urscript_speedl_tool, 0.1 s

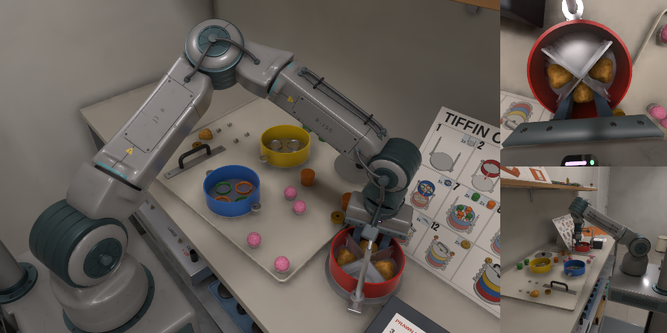R 209 627 486, -2 100 6, -92 -4 40, 39. Base. Camera 668, -3 64 77, 100 5 0

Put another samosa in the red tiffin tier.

speedl(in_tool([0.000, 0.000, 0.000, 0.00, 0.00, 0.00]), a=5)
rq_move(158)
set_base([0.000, 0.000, 0.00])
